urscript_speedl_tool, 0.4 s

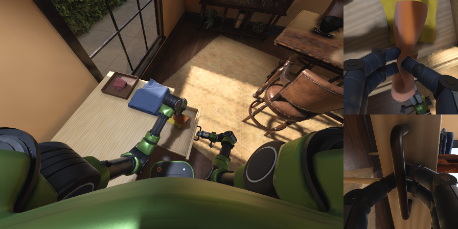R 213 901 296, -91 25 33, -24 -97 9, 0, tips 0 -4 142, 12 1 143, -12 1 143. L 58 725 394, 2 100 2, 75 -3 66, 0, tips 0 8 143, 12 -8 145, -12 -7 145. Base. Head 0 62. Camera 1625, 0 88 47, 100 0 0

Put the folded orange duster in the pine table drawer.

speedl(in_tool([0.000, 0.000, -0.001, 0.00, 0.00, 0.00]), a=5) # right
rq_move(255) # right
set_thumb([0.000, 0.000, 0.000]) # right
set_index([0.000, 0.000, 0.000]) # right
set_middle([0.000, 0.000, 0.000]) # right
speedl(in_tool([0.001, 0.007, 0.077, 0.06, -0.01, 0.00]), a=5) # left
rq_move(255) # left
set_thumb([0.000, 0.000, 0.000]) # left
set_index([0.000, 0.000, 0.000]) # left
set_middle([0.000, 0.000, 0.000]) # left
set_base([0.000, 0.000, 0.000])
set_head([0.00, 0.00])
